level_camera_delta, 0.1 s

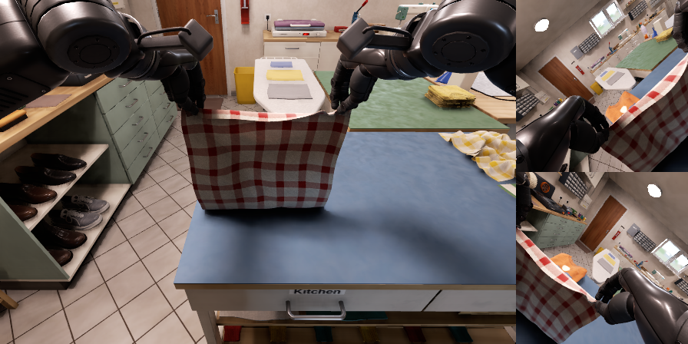R 148 172 414, -7 94 33, -19 -34 92, 0, tips 16 43 122, 21 57 125, 4 55 124, -13 52 122, -28 54 109. L -113 173 416, 7 94 33, -20 34 -92, 0, tips 16 -43 122, 21 -56 125, 4 -56 124, -12 -52 122, -27 -54 109. Base. Head 0 32. Camera 1331, 0 61 79, 100 0 0

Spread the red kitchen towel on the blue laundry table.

R500524480493500498500t501506498i500495498m500499499r500500500l500500500 L500523479492500502500t500494498i500506498m500501499r500500500 B500500500
